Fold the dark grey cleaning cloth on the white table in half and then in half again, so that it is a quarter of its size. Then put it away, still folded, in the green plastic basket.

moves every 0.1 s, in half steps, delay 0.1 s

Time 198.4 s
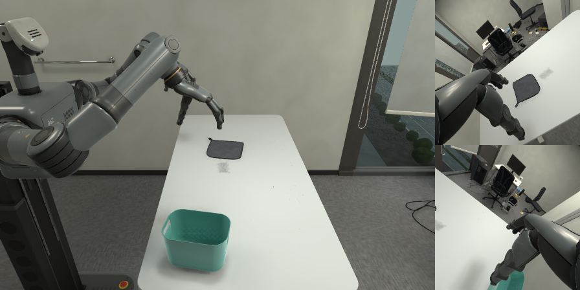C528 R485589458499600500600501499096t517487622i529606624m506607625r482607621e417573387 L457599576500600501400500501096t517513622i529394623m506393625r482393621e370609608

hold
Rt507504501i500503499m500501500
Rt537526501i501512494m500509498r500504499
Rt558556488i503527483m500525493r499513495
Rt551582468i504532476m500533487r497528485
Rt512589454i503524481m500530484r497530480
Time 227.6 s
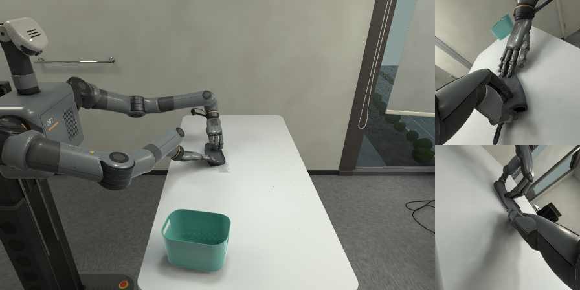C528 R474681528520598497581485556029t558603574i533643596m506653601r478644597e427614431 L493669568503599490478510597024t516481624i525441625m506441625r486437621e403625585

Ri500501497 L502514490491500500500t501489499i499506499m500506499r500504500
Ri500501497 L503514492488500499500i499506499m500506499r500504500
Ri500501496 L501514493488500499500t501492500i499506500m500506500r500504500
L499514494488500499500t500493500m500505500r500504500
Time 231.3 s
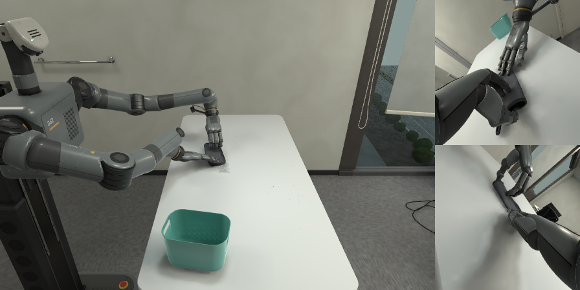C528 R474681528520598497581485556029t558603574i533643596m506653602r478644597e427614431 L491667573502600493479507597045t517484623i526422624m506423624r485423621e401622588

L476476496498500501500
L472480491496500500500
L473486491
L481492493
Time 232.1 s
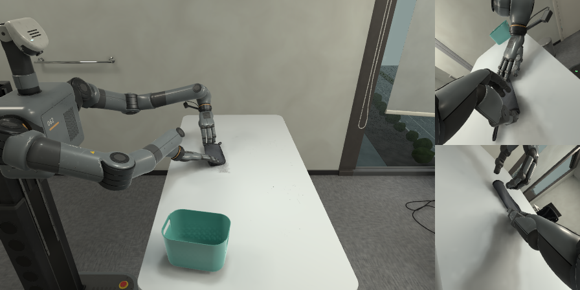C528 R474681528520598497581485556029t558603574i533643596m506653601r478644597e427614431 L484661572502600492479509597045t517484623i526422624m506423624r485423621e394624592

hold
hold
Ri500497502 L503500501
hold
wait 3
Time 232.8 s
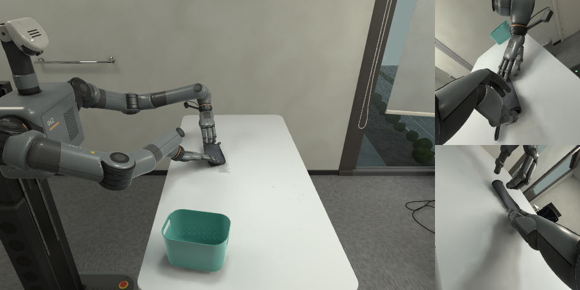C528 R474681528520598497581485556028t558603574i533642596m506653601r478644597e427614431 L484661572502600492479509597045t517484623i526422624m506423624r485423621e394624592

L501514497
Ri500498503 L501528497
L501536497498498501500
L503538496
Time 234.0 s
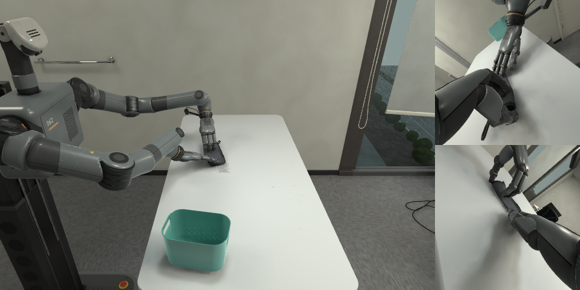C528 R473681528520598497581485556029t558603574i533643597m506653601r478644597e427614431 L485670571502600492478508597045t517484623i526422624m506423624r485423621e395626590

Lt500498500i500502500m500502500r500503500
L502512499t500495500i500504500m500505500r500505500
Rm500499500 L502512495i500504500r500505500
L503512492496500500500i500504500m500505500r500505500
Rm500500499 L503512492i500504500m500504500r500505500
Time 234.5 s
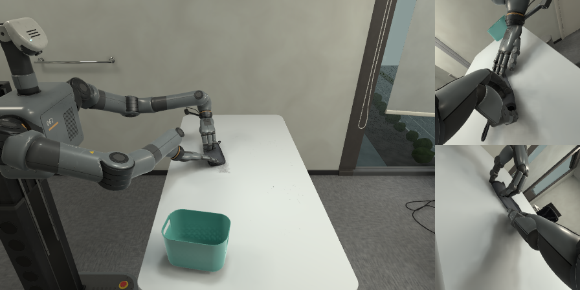C528 R473681528520598497581485556028t558603574i533643597m506652603r478644597e427614431 L485670570502600492478508597040t517483623i526426624m506428624r485428621e395627590

Rm500500499 L503512492i500504500m500504500r500505500
Ri500498501m500500499 L505512491496500500500i500504500m500504500r500505500
Rm500500498 L504512489t500495500i500504500m500504500r500505500
Rm500500498 L502512490496500500500t500494500i500504500m500504500r500505500
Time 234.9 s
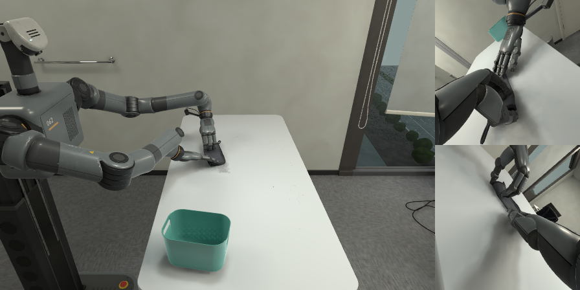C528 R473681528520598497581485556028t558603574i533642597m506652603r478644597e427614431 L485669569503600491478509597035t517483623i526431624m506433624r486434621e395627590

Rm500500497 L503512492494500501500i500504500m500504500r500505500
Ri500499501 L503514492493500499500t500494500i500504500m500504500r500505500
Rm500501494 L503514492493500499500t501493500i500504500m500505500r500505500
R503504501i500499501 L502514490493500499500i500504500m500505500r500506500
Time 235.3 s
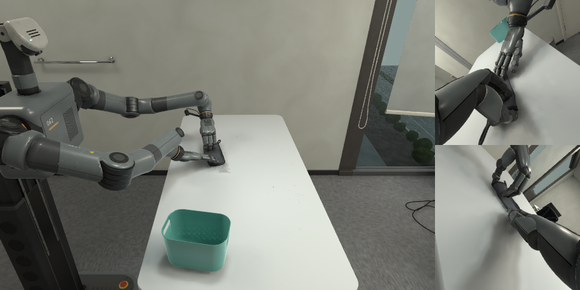C528 R473681528520598497581485556028t558603574i533642596m506652600r478644597e427614431 L486669568503599489478512597028t516482624i525436624m506437624r486440621e395627590

Ri500499501m500500501 L502514490491500500500t501492500i500504500m500505500r500506500
L500514491491502500500t500492500i500504500m500505500r501506500
Ri500499502m500499503 L501516493488502499500t500492500i500504500m500505500r501506500
Rm500498504 L503516492488500499500t501492500i500504500m500505500r501506500
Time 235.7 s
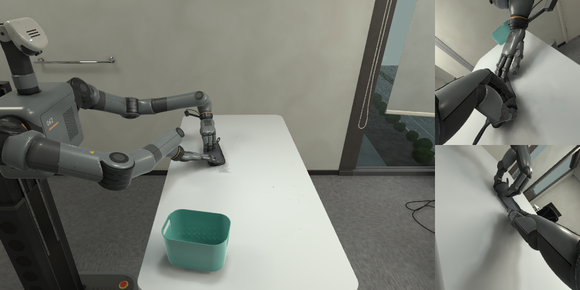C528 R473682528520598497581485556029t558603574i533643596m506653600r478644597e427614431 L486669566504599484478516596017t516476624i525441625m506444625r487448621e395628589

Lt501492500i500505500m500505500
Rm500499502 Lt501493500i500505500m500505500r500503499
Rm500500501 Lt500493500i500505500m500505500
L500512496498500501500t500492500i499506500m500506500
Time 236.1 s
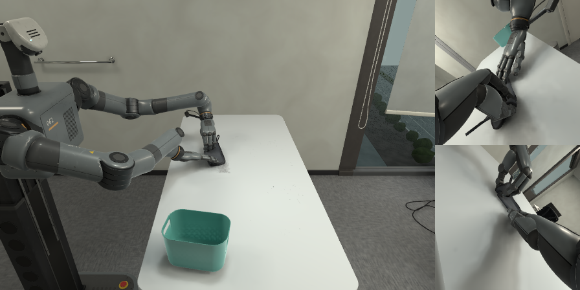C528 R473681528520598497581485556029t558603574i533643596m506653601r478644597e427614431 L486669566505598482478519596006t517470624i524445625m506448625r487452621e395628589

L500494496511500504500t500492499i499506499e498488510
L501474493526500508500t501495499m500502499
Rm500499501 L506458484537500509500t502483495i499510497m500506497
Rm500499501 L507450472542500509500t504472489i499515494m500508495
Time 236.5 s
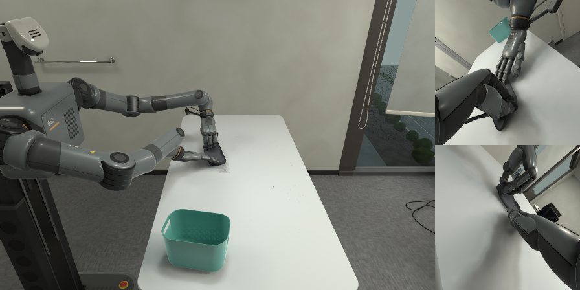C528 R474682528520598497581485556029t558603574i533643596m506654601r478644597e427614431 L486664564500600499478501597000t516466624i524449625m506451625r487452621e397624591

L510450455545500510500t505464483i498520490m500511493
Rm500499501 L515456438545502510500
L517468425542502509500m500511494
Ri499498503m500498501 L519480424540500510500
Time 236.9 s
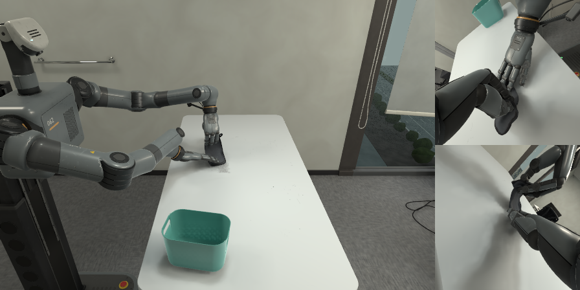C528 R474682528520598497581485556029t558603574i533643596m506654601r478644597e427614431 L489655553493595532479467592000t516464624i524450625m506452625r487452621e407618585

L516496432533500509500
L514506442528500507500
L511514457524500504500
Rm500499502 L508514470519502502500
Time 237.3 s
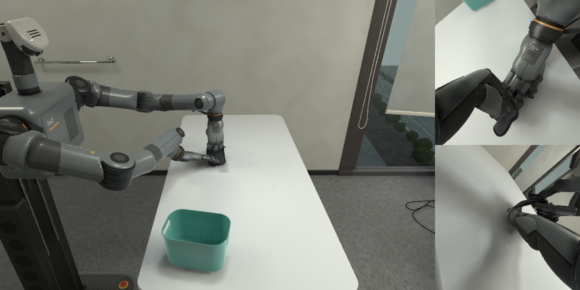C528 R474681528520598497581485556029t558603574i533643596m506652601r478644597e427614431 L492655541488584552481446582000t516464624i524450625m506452625r487452621e418615574

L506510484510502502500
hold
Ri499498502
hold
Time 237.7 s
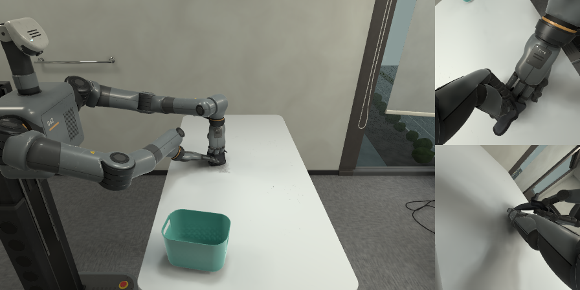C528 R474681528520598497581485556029t558603574i533643597m506653601r478644597e427614431 L493656539487582556482442580000t516464624i524450625m506452625r487452621e419615571

Ri500498501
Rm500499501
R499498498 L501502497502500499500
R495492498 L502506495505500502500
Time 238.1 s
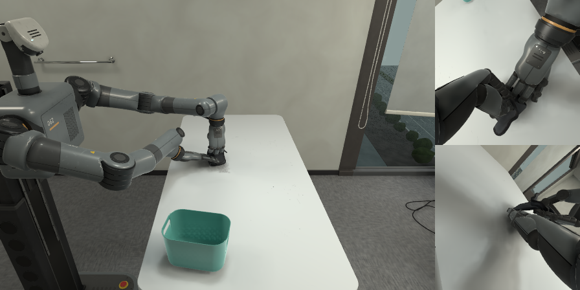C528 R474681528520598497581485556028t558603574i533642596m506653601r478644597e427614431 L493656539488582556482442580000t516464624i524450625m506452625r487452621e419615571

R482486495 L502508490508500503500
R465484492m500501500 L502508490510500502500
R447482487i500501500 L499512489509500500500
R430480484i500501499e499502474 L496520491507500501500
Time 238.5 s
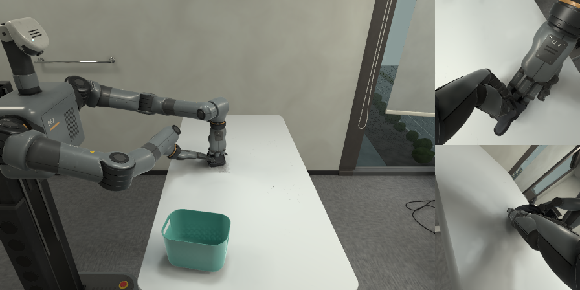C528 R466678527519598497582486556028t558603574i533642597m506653601r478644597e428612427 L493658538486578562483437576000t516464624i524450625m506452625r487452621e421615568

R422476484i500501499e498502472 L495528494
R417472484e500496478 L498534496
R436476486e501494484 L501530497
R470488492
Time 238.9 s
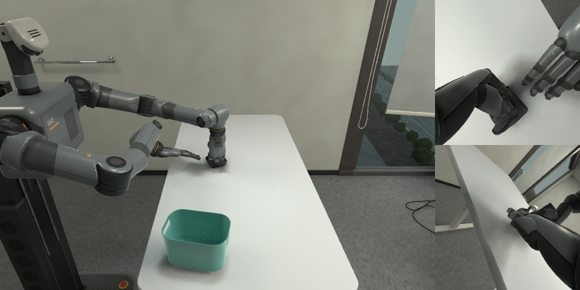C528 R450673523520598497581485556029t558603574i533642596m506653602r478644597e427612422 L493665537486577563483436575000t516464624i524450625m506452625r487452621e421617566

hold
hold
hold
hold
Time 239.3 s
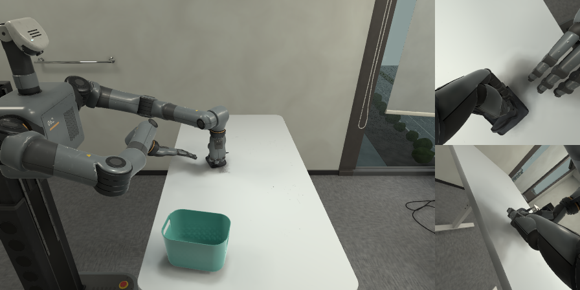C528 R449672523519598496581486556029t558603574i533642596m506653602r478644597e427612422 L493665537486577563483436575000t516464624i524450625m506452625r487452621e421617566

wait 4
L499500498t505469486i499517492m500508495r500498501
L501500497t502487495i500501499m500494499r499488502
L502500495t501510500i502483502m500481501r498479501
L502500495t501521500i502476501m500472501r498477500
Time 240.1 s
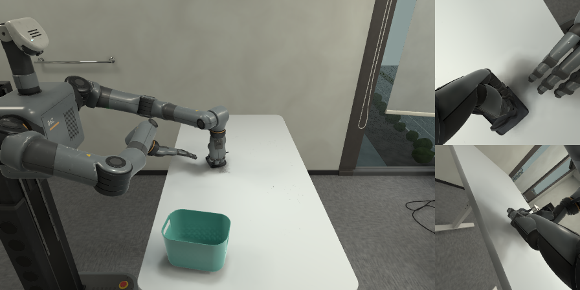C528 R449672523519598496581486556029t558603574i533642596m506653602r478644597e427612422 L493665536486577563483436575000t516462623i524445625m506445624r486442622e421617566

L502500495t501527501i503474499m500476500r498479499
Lt500516500i502484498r499488499
L502500495t500505500i501494499m500492499
L502502495m500493500r500498500
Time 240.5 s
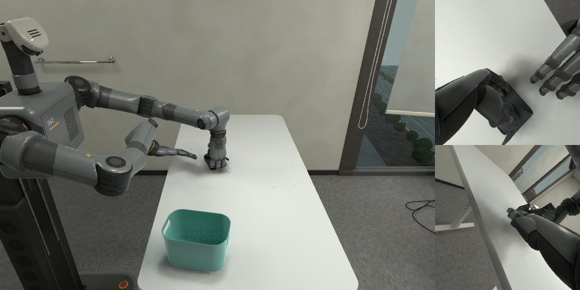C528 R449672523519598496581486556029t558603574i533642596m506653602r478644597e427612422 L493665535486577563483436575046t517486624i526422624m506424624r485422621e421617565

L502504495
L503504496
L502504495m500495501
L502504495m500495501
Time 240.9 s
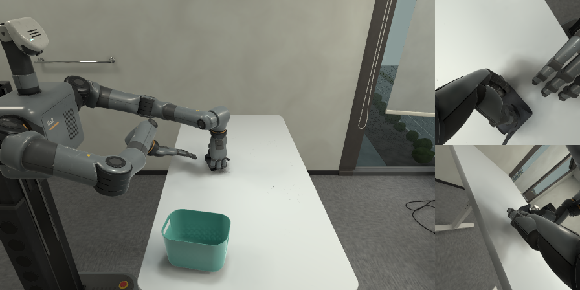C528 R449672523519598496581486556029t558603574i533642596m506653602r478644597e427612422 L494665534486577562483436575046t517485624i526422625m506423624r485421621e422617564

L501502493498500501500m500495501
L502502490497500499500m500495501
L504502485495500498500m500495501
L504500480491500500500
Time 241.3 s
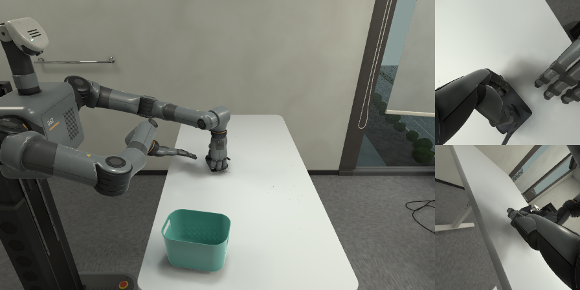C528 R449672523519598496581486556029t558603574i533642596m506653602r478644597e427612422 L495665532487579560482438577047t517485624i526422625m506420625r485421621e422617563

L504496476488500499500
L507492472485500496500m500498500
L509480473478500495500
L512464479473500495500m500503500
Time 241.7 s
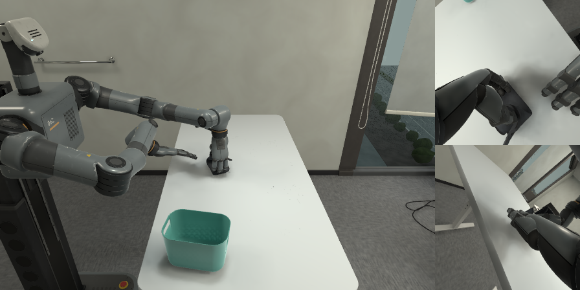C528 R450672523519598496582486556029t558603574i533642596m506653602r478644597e427612422 L496663526489586550481449584049t517485624i526422625m506417625r485421621e422617563

L511446495470500492500m500504500
L510440506470500492500
L505460511480500496500
hold
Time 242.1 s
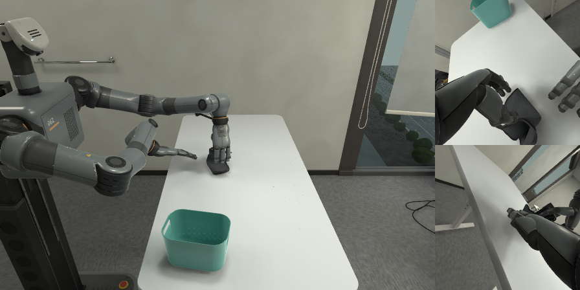C528 R449672523519598496581486556029t558603574i533642596m506653602r478644597e427612422 L498652525493594532479467592047t517485624i526422625m506421625r485421621e421616567

hold
L501500497500500500500
hold
hold
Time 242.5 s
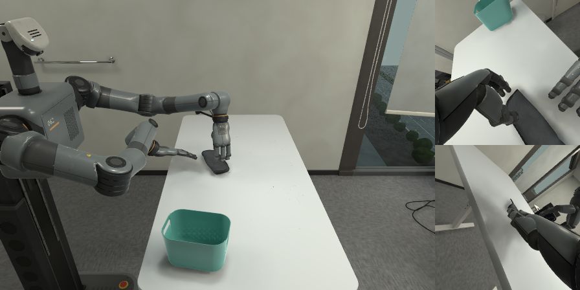C528 R450672523519598496582486556029t558603574i533642596m506653602r478644597e427612422 L498652525493595532479467592047t517485624i526422625m506421625r485421621e420616567

hold
hold
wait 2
R518500491 L493500523488494497500
R540500481 L485498547473490495500
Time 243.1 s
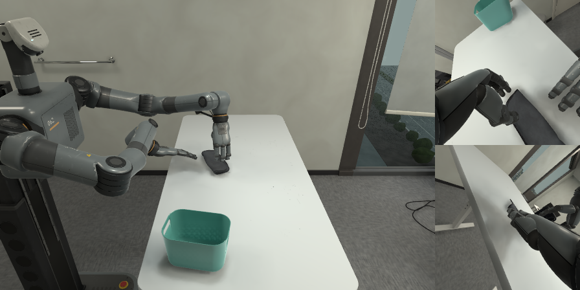C528 R450672523519598496581486556029t558603574i533642596m506653602r478644597e427612421 L498652525493595531479469593047t517485624i526422625m506421625r485421621e419617569

R559500474 L480498565465488492500
R569502469 L481498571464486489500
R573502463 L478502575464486489500
R571504464e498494477 L475508574464488489500
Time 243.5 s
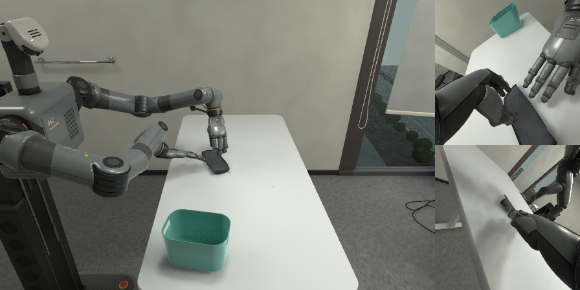C528 R463673517519598496581486556029t558603574i533642596m506653602r478644597e428609416 L494652539499600505468495595047t517485624i526422625m506421625r485421621e405624583

R566522475500500500500e496508491 L473520573466492490500e429526543
R554542488e496516506 L471530569473496491500
R534544497e497518512 L475530559479498492500
R519532502e496516511 L481526544485498496500
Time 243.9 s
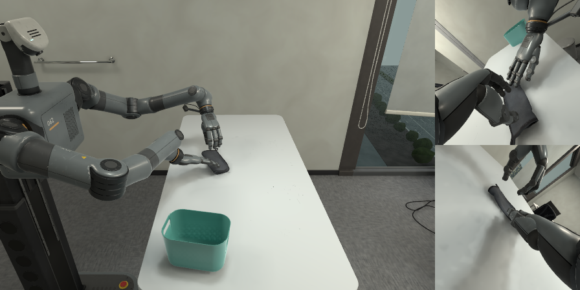C528 R476679512519598496582487556029t558603574i533642596m506653602r478644597e427611416 L488657553507598482465519592047t517485624i526422625m506421625r485421621e392630590

R507516501 L491514522493500499500
R501506497500500500500
Rm500499500
Ri500499502m500499500
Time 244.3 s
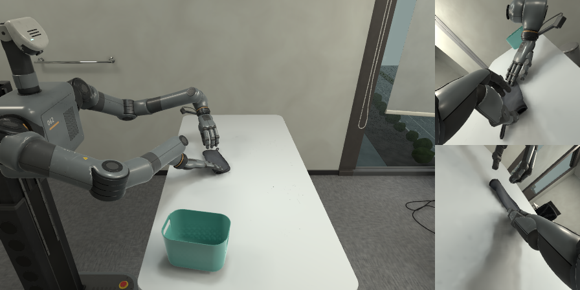C528 R478682512520598497581486557030t558603574i533644595m506654601r478644597e427612417 L487659557509597477465525590047t517485624i526422625m506421625r485421621e390631590

Rm500499500
Ri500498502m500499499
Ri500498502m500499499 L500500500
Rm500499498
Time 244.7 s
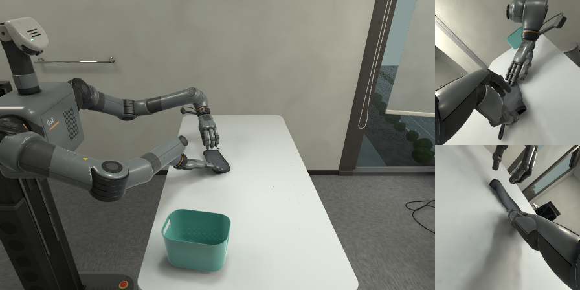C528 R478681512520598497581485557029t558603574i533643596m506653602r478644597e426612416 L487659557508597477465524590047t517485624i526422625m506421625r485421621e390631590

hold
Rm500500496
hold
Rm500502498
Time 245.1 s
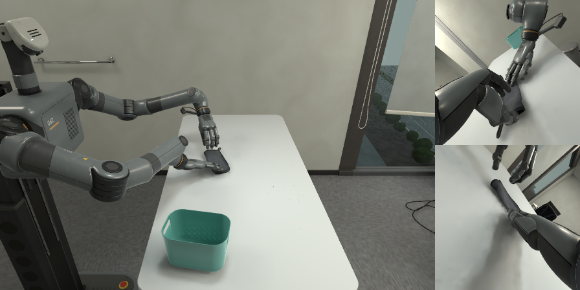C528 R478682512520598497581485557029t558603574i533643596m506653599r478644597e426612416 L487659557508597477465524590047t517485624i526422625m506421625r485421621e390631590

Ri500498503m500503499
Ri500497503m500502500 L499504498
R500504500m500499503 L500516491508502503500
R500506500m500497504 L501530484515506504500
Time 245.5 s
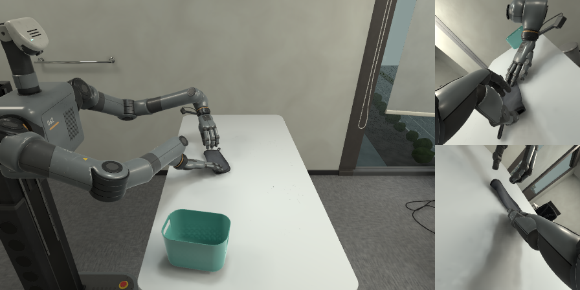C528 R478682512520598497581485556030t558603574i533644596m506656597r478644597e427612417 L487660557508597478465523591047t517485624i526422625m506421625r485421621e390631590

Ri500497504 L500540482518506505500
Rm500498502 L499546485516504506500
L501538493511502504500
Ri499496504m500498502 L502526499505500502500
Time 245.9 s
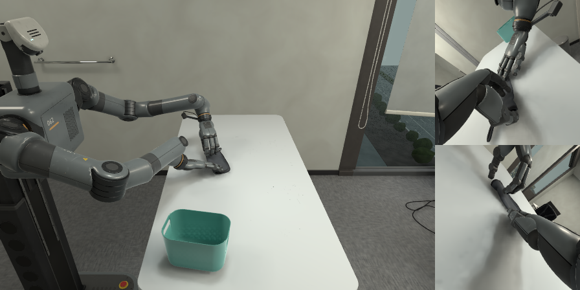C528 R478682512520598497581485556030t558603574i533644596m506654600r478644597e426613417 L486669554503599490468511594047t517485624i526422625m506421625r485421621e393631588

Rm500499502 L500514500
Rm500499502 Lt499500500
Ri499496504m500499502
R500506500
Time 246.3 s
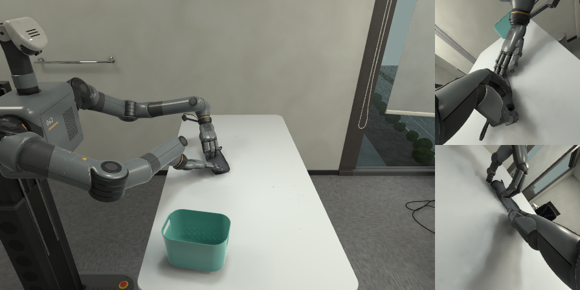C528 R478682512520598497581485556029t558603574i533643596m506653601r478644597e426613417 L486670554503600492467509594046t517485623i526422625m506421625r485421621e393631588

Rm500498502
hold
Lt499501500
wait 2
L502512499t500499501i500502500m500503500r500503500
L503512496t500496501i500505500m500506500r500505500
L504512494t500495500r500505500
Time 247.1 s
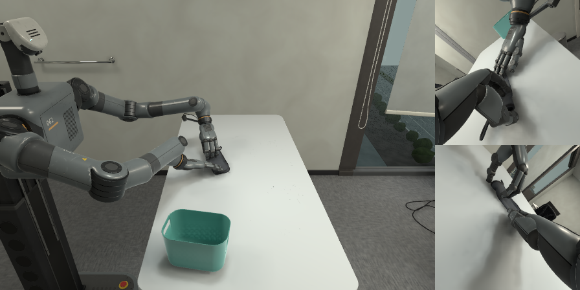C528 R478682512520598497581485556028t558603574i533642596m506653601r478644597e426613417 L487670554503600492467508594046t517485624i526423625m506423625r485423621e393631588

L503512492i500505500m500506500r500505500
L505514491i499505500m500506500r500505500
L505512491496500500500t500495500i499505500m500506500r500506500
L503512492t500494500i499505500m500506500r501506500
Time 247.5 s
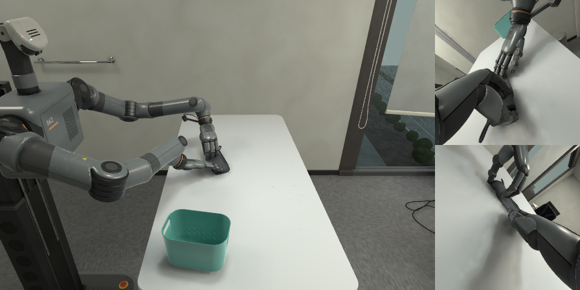C528 R478682512520598497581485556028t558603574i533642596m506653601r478644597e426613417 L487670552503600492467508594038t517484624i526429625m506430625r485429621e394631587

L503512492495500498500i499506500m500506500r501506500
Ri499497504 L503512492t500493500i499506500m500506500r501506500
L503514492493500499500t500493500i499506500m500506500r501506500
L503514492t501492500i499506500m500506500r501506500
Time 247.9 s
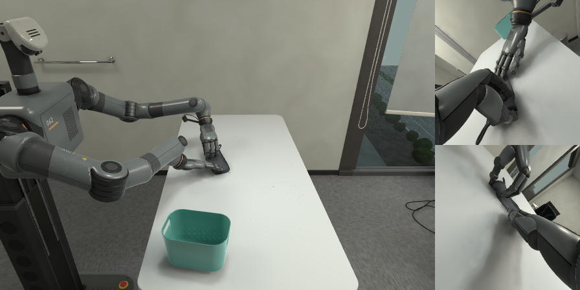C528 R478682512520598497581485556028t558603574i533643597m506653601r478644597e426613416 L487669551504599491467510594029t516482624i525436625m506437625r486437621e394632587

L504514494493500499500t501492500i499506500m500507500r501506500
L504514494490500498500t501491499i499506499m500507499r501506500
L504514494490500498500t501491499i499506499m500507499r501506500
L503514492490500498500t500491500i499506500m500507499r501506499
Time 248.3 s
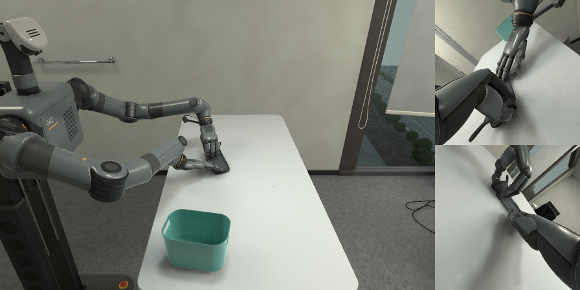C528 R478682512520598497581485556028t558603574i533643597m506653601r478644597e426613416 L488669550505599487467514593016t516476624i524443625m506444625r487444621e393633586

L501514493490500498500t500493500m500506499r501506499
L502514495t500493500i499506500m500506500r500506500
Ri500497503 L503516496496500500500t501491499i499506498
Lt501491499m500504499r500502500
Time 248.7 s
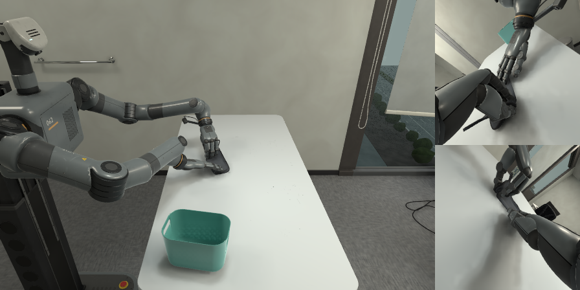C528 R478682512520598497581485556028t558603574i533643597m506653601r478644597e426613416 L488669549507598483468518593006t516472624i524448625m506450626r487451621e393634586

L502512499499500503500t501489497i500506498m500504497
Rm500499502 L503494496512500506500t503477492i499513495m500508495
L505474493525500510500t505466486i498520492m500511494
L507456486535500512500t505465484i498521490m500511494
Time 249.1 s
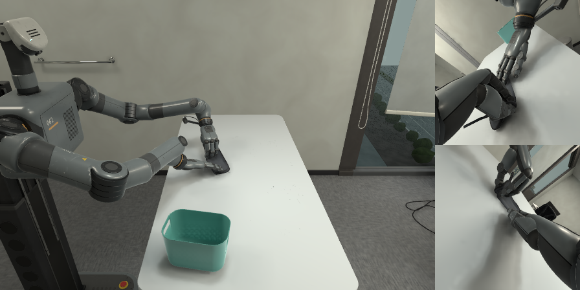C528 R478682513520598498581485556029t558603574i533643596m506654601r478644597e426613416 L489668548504599489467511594000t516467623i524450625m506452624r487452621e395631586

Rm500500501 L508450474540500514500t505467485
Rm500500499 L514452456543500515500t506466485
L520458440543498515500
L524468431541496516500
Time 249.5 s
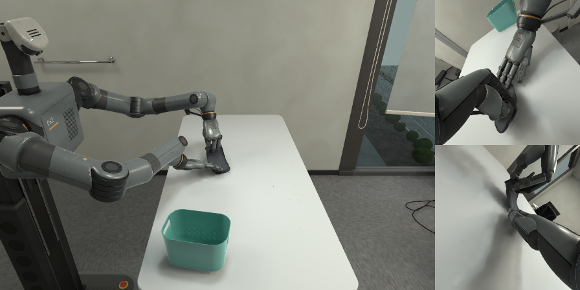C528 R478682513520598497581485556029t558603574i533643596m506653602r478644597e426613416 L490658542493598519467480592000t515466623i524450625m506453625r487452621e409622581

L525480428538496515500i498521490
L524496433534498510500
Rm500501498 L519508442528500509500
Rm500501497 L515514457523500507500t506466484
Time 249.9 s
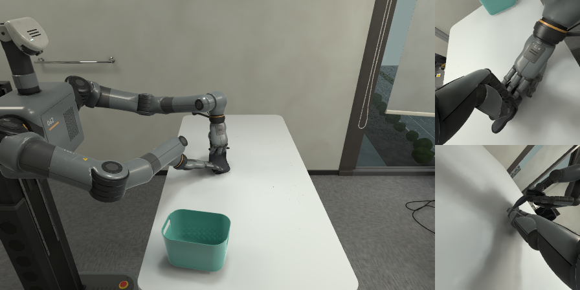C528 R478682513520598498581484556029t558603574i533643596m506653602r478644597e426613416 L495654528483588545468452582000t515466623i524451625m506453625r487452621e422615565

R499506498m500501497 L512514470519500507500
R496498497m500501496 L508514480513500505500
R488492494 L507510488508502503500
R475488490m500502496 L505508491508500503500
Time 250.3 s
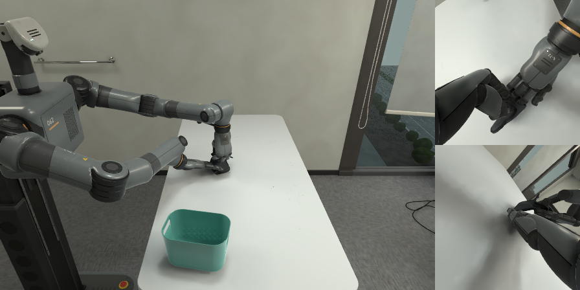C528 R477681512520598497581485556028t558603574i533642597m506653601r478644597e426612416 L497657523478580555471440575000t515466623i524451625m506453625r487452621e426613556

R459484484i500499502m500500501 L500510491508500503500
R446480479i500501500 L498518492507500501500
R440478482501500502500i500502498 L497526490504500500500
R449476513507502505500i500502497 L497532493
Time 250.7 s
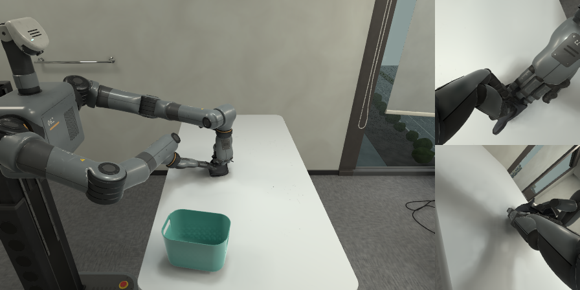C528 R468677508519598497581486556028t558603574i533641599m506654600r478644597e426610409 L498660521477577560472436572000t515466623i524451625m506453625r487452621e427613552

R460472546513506509500i500500499 L499534498
R469472559514506511500i500499500 L500522500
R474476552513506509500e502514528
R483486528i500504495 L498500501
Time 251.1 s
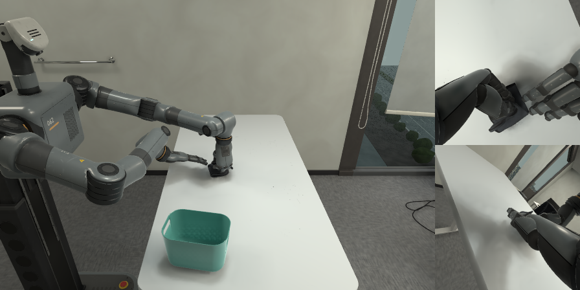C528 R459672518513599505584486552027t558603574i533638602m506653601r478644597e426612414 L497665520477577560472436571000t515466623i524451625m506453625r487452621e427615551

hold
hold
hold
R501502502i500499500
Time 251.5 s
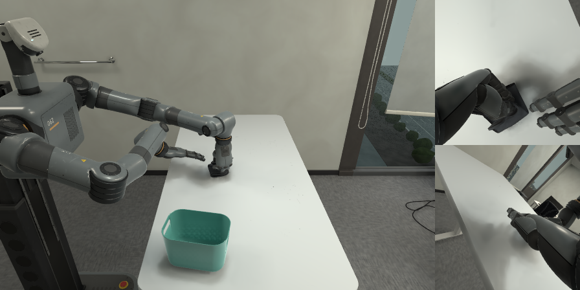C528 R458670520512599507585486551027t558603574i533640600m506653601r478644597e426612415 L497665520477577560472436571000t515466623i524451625m506453625r487452621e426615551

hold
hold
Ri501505494
hold
